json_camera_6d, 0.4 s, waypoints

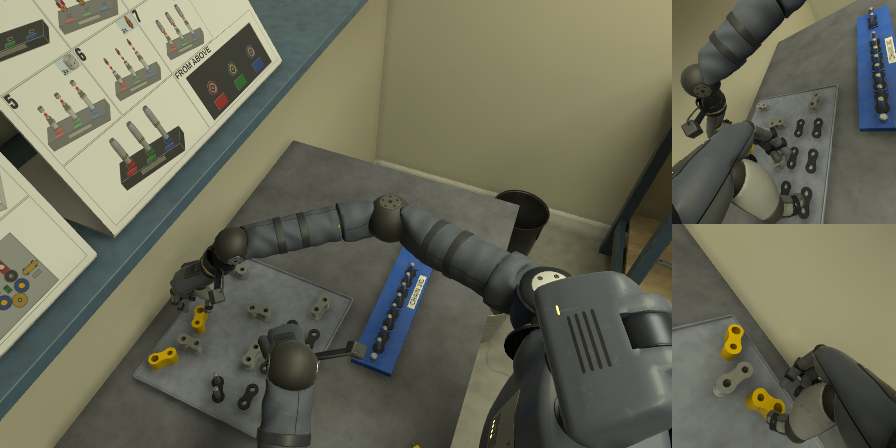R -305 183 1172, -1 68 74, -100 -2 0, 18, tips 15 24 125, 16 70 126, 6 44 74, -10 40 66, -21 39 59. L -75 257 977, -1 68 74, 24 72 -65, 48, tips 15 -15 125, 24 -78 126, 6 -78 126, -10 -40 66, -21 -39 60. Base. Camera 1056, 1 -68 -74
{"right": {"position": [-0.305, 0.183, 1.172], "rotation": [-0.017, 0.736, -0.677, -1.000, -0.020, 0.003], "gripper": 0.018, "thumb": [0.015, 0.024, 0.125], "index": [0.016, 0.070, 0.126], "middle": [0.006, 0.044, 0.074], "ring": [-0.010, 0.040, 0.066], "little": [-0.021, 0.039, 0.059]}, "left": {"position": [-0.075, 0.257, 0.977], "rotation": [0.971, -0.170, 0.171, 0.241, 0.716, -0.655], "gripper": 0.048, "thumb": [0.015, -0.015, 0.125], "index": [0.024, -0.078, 0.126], "middle": [0.006, -0.078, 0.126], "ring": [-0.010, -0.040, 0.066], "little": [-0.021, -0.039, 0.060]}, "base": [0.000, 0.000, 0.000]}

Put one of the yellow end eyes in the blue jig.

{"right": {"position": [-0.304, 0.210, 1.202], "rotation": [-0.018, 0.735, -0.678, -1.000, -0.020, 0.005], "gripper": 0.018, "thumb": [0.015, 0.024, 0.125], "index": [0.016, 0.070, 0.126], "middle": [0.006, 0.044, 0.074], "ring": [-0.010, 0.040, 0.066], "little": [-0.021, 0.039, 0.059]}, "left": {"position": [-0.075, 0.257, 0.977], "rotation": [0.971, -0.170, 0.171, 0.241, 0.716, -0.655], "gripper": 0.048, "thumb": [0.015, -0.015, 0.125], "index": [0.024, -0.078, 0.126], "middle": [0.006, -0.078, 0.126], "ring": [-0.010, -0.040, 0.066], "little": [-0.021, -0.039, 0.059]}, "base": [0.000, 0.000, 0.000]}
